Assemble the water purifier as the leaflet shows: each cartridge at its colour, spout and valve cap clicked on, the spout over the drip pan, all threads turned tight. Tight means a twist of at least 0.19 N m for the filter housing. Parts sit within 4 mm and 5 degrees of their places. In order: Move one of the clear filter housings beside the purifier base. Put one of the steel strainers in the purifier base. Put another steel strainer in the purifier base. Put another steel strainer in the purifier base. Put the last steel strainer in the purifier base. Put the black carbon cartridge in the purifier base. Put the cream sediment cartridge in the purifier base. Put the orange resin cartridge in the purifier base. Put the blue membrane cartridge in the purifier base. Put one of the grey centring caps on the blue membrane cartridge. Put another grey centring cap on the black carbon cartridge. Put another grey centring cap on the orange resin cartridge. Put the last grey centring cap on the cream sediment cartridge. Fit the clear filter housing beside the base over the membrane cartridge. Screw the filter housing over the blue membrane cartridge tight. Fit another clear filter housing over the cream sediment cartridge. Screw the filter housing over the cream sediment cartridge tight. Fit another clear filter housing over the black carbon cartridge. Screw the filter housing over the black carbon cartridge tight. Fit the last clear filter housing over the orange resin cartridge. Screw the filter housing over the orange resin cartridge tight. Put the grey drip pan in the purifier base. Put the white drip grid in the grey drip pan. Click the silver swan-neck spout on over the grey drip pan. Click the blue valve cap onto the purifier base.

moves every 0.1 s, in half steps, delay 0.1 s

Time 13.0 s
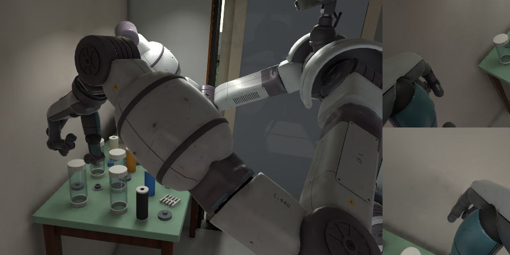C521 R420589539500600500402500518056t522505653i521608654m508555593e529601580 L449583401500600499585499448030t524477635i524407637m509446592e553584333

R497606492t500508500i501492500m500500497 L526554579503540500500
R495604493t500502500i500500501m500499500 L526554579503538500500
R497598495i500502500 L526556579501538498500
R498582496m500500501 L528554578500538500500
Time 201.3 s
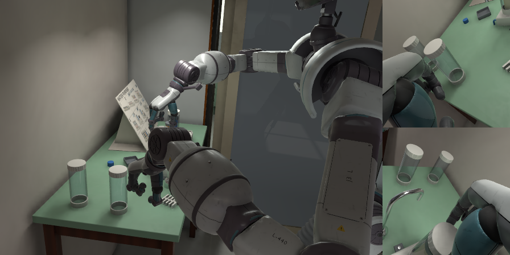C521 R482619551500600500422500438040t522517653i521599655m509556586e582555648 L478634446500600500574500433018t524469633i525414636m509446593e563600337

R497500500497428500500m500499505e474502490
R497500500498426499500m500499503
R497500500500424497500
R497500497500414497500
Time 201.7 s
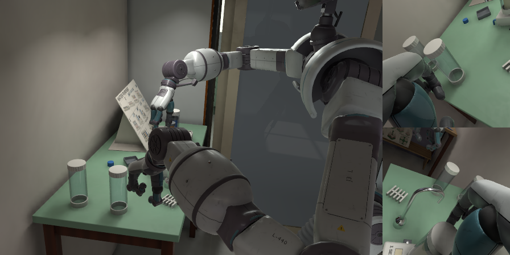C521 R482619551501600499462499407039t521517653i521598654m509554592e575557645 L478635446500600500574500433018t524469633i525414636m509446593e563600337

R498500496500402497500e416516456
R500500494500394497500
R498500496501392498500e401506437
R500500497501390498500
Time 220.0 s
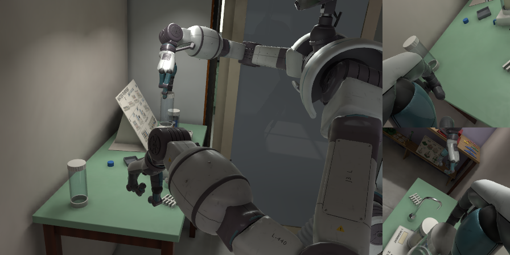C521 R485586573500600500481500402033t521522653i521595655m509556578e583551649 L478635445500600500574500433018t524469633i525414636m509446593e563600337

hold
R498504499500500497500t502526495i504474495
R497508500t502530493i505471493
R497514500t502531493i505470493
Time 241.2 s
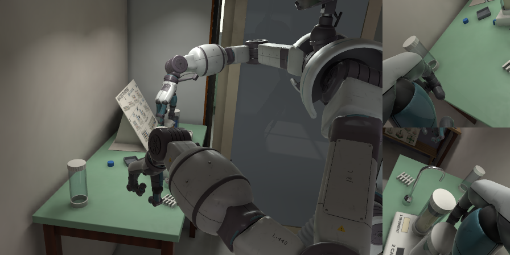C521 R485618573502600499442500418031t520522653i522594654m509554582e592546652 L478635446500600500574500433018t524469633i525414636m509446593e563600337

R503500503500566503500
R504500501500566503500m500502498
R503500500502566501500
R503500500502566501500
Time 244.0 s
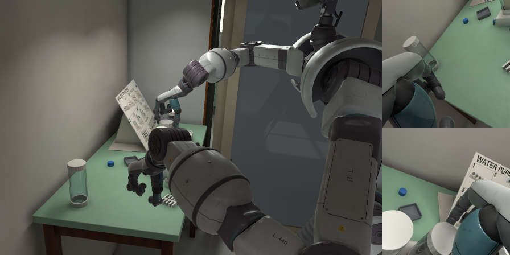C521 R486618573500600500404500528040t522517653i522599655m509556578e588549651 L478634446500600500574500433018t524469633i525414636m509446593e563600337

R497500500496412502500i500499500m500499507
R497498500496422502500m500500507
R499500502497428500500m500499506e526480507
R500500503497432500500t500501500m500499506
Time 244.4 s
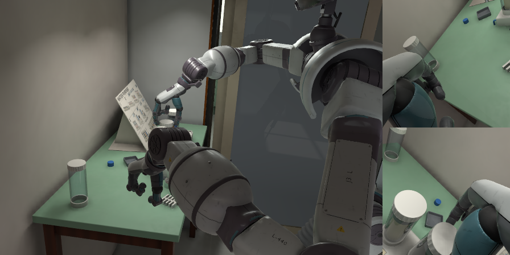C521 R485619573501600500404501472040t522516653i522598655m509555586e597546654 L478635446500600500574500433018t524469633i525414636m509446593e563600337

R497498503496434502500t499501500
R499500502496436499500
R497500500497436497500e480498496
R498500499498432499500e467494492
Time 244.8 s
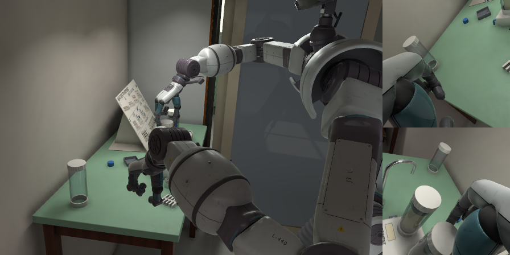C521 R485618573501600500427500432039t521517653i522599655m509554591e596545653 L478635446500600500574500433018t524469633i525414636m509446593e563600337

R498500499498430499500
R498502499498428499500e451506486
R498500499498418499500m500500501
R498498499500408497500
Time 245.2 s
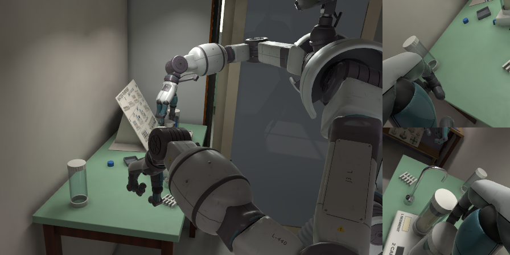C521 R485618573500600500471500404039t521517653i522598655m509554591e586546651 L478634446500600500574500433018t524469633i525414636m509446593e563600337

R500502497500400497500e403510462
R497500497500398497500
R498500496503396497500
R501500496503396497500e402500445
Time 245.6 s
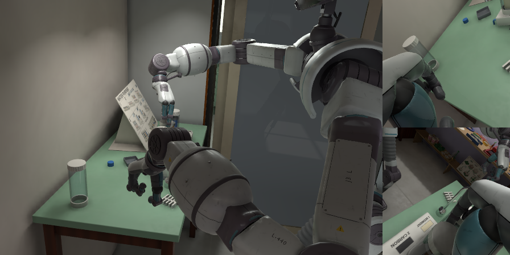C521 R485619573500600500541500409039t521517653i522598655m509554592e568548643 L478635446500600499574500433018t524469633i525414636m509446593e563600337

R500498497503396497500
R501498498503398497500e417490446
R501502498503428497500m500500501
R498498499504468498500
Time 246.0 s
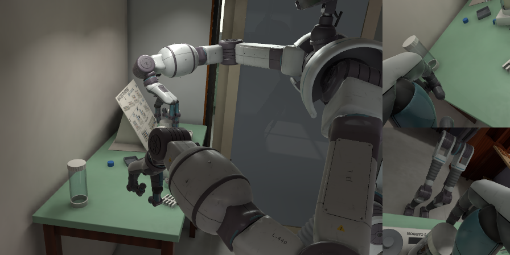C521 R485619573500600500588499453039t521517653i522598655m509554592e553547633 L478635445500600500574500433018t524469633i525414636m509446593e563600337

hold
R502500501
R502502501501500498500
hold
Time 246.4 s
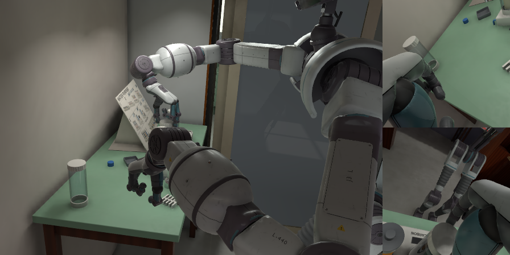C521 R485618573501600501590500456039t521517653i522598655m509554592e552547633 L478634446500600500574500433018t524469633i525414636m509446593e563600337

Rt500503501i499497500
R501500498500504500500t500505500i500495500
R501500498500510500500t500505500i500495500
R500500500500518500500t500499500i500501500
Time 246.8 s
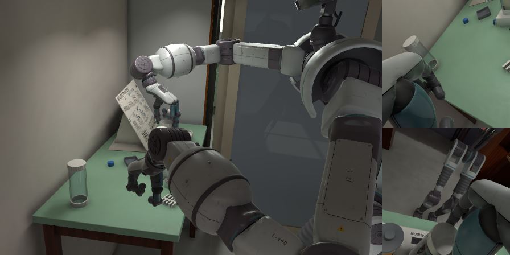C521 R485618573501600501588500453035t521519653i521595655m509554592e553547633 L478635445500600500574500433018t524469633i525414636m509446593e563600337

R499500502500536500500t501508499i501492499m500500499
R499500502499568502500t502520497i502481497m500500496e548500534
R500500503499596502500t503530494i504470493
R500500503499610502500m500500496e594498556
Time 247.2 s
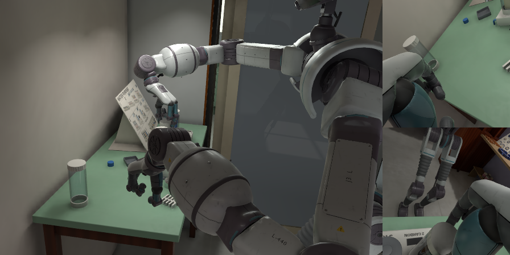C521 R485619573502600502560500420032t521521653i521594654m509554589e561548639 L478635445500600500574500433018t524469633i525414636m509446593e563600337

R502500504499614502500t503530493i505470493m500500496
R502500504497614503500m500500496e611492552
R502500504497608503500m500500496
R503498503497596503500m500500496
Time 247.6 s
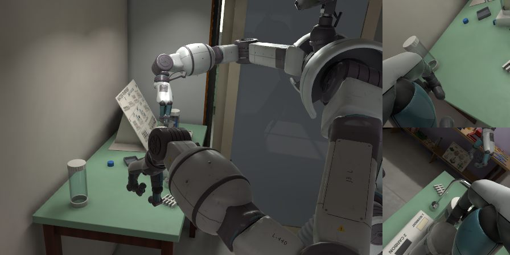C521 R485619573502600501486501401032t520522653i523594654m509554585e581546649 L478634445500600500574500433018t524469633i525414636m509446593e563600337

R503498503497586503500e574486525
R502500501497576503500i503470493m500500496
R502500501500570503500
R504500501500566503500
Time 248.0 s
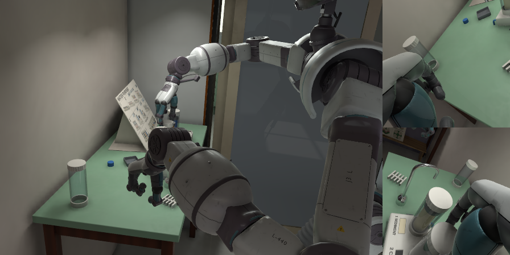C521 R485619573502600499435501424032t521522653i521594654m509554580e593544653 L478635446500600500574500433018t524469633i525414636m509446593e563600337

R503500500500564503500t504529494m500502499
R503500500500564503500
R503500500502564501500
R503500500502566501500
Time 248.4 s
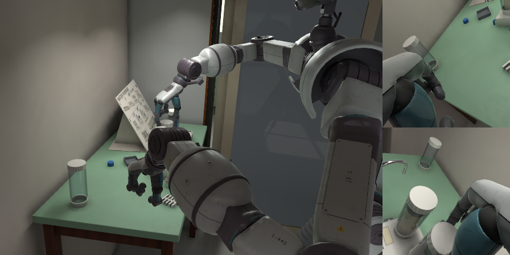C521 R485619573501600499408500460033t521522653i521594654m509556579e597544654 L478635446500600500574500433018t524469633i525414636m509446593e563600337

R503500500502570501500
R503500500502576501500
R501500498502580501500e455504490
R501500498502588501500
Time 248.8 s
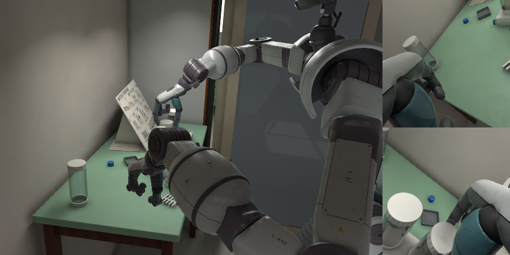C521 R485619573500600498401500512033t522522653i521594654m509556579e593546653 L478635446500600500574500433018t524469633i525414636m509446593e563601337

R501500498503598500500
R501500496503606500500e390514459
R500500497503608500500
R500498497504580498500
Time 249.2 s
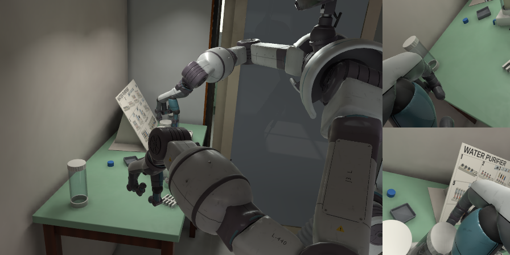C521 R485619573498600497434501575033t522522653i521594654m509556579e574548646 L478634446500600499574500433018t524469633i525414636m509446593e563600337

R500498497504538498500
R501498498504510498500
hold
Rt503527494i504473494
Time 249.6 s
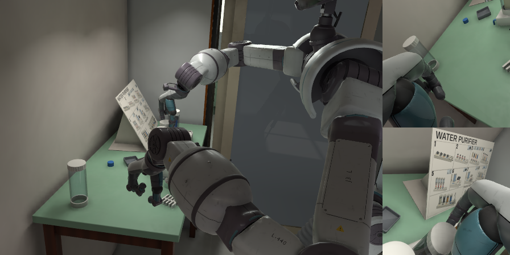C521 R486619573499600499447500585033t522522653i521594654m509556579e568550643 L478634446500600500574500433018t524469633i525414636m509446593e563600337

R498498499500502500500t501512498i502488498
R498498499500506500500t499500500i500500501e493494496
R500498500502502501500t500499500i500501500
R500498500502496501500
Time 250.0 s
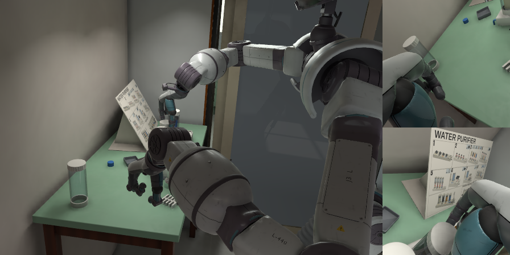C521 R485619573498600499449500586036t521520653i521596655m509556579e567549642 L478634445500600500574500433018t524469633i525414636m509446593e563600337

R500500500500468500500t501500500i500500499
R500500500500432500500t500499500i500501500e569486534
R500500503500406500500t500496500i500503500
R502500504500400500500i500503500
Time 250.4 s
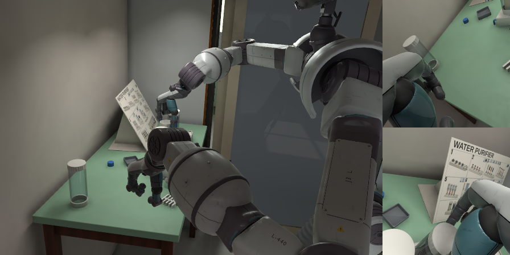C521 R485619573500600500419500559038t522518653i521598655m509556579e578547647 L478635445500600500574500433018t524469633i525414636m509446593e563600337

R502498504497402500500i500501500m500499502e602488536
R499498502496408502500t500499500m500499507
R499498502496414502500t500501500i500499500m500498509
R499500502496424502500m500499509
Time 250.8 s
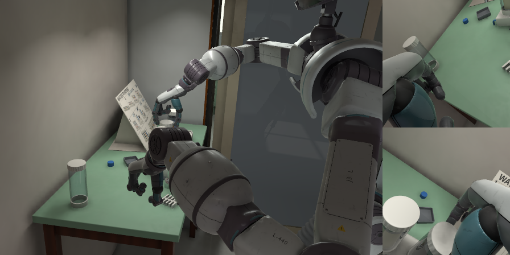C521 R485619573501600500400501497040t522516653i521599654m509555585e594545653 L478635446500600500574500433018t524469633i525414636m509446593e563600337

R499498502496430502500m500500507e530484508
R499498502496434502500
R497498503497436500500e500482500
R499502502497438500500m499500501
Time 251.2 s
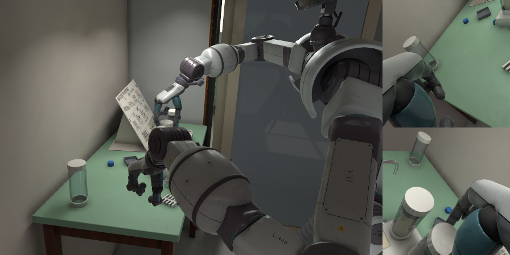C521 R485619573500600500413500451039t522517653i521599654m509554592e597542654 L478635446500600500574500433018t524469633i525414636m509446593e563600337

R497500500497436500500
R500502500498436499500m500500501
R498500499498434499500
R497500500498430499500
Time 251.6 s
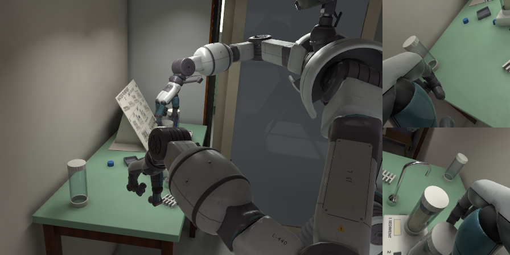C521 R485619573500600500443500418039t521517653i521599654m509554593e592543653 L478635446500600500574500433018t524469633i525414636m509446593e563600337

R498500499500422497500e439510481
R498500499500420497500
R497500497500444497500
hold
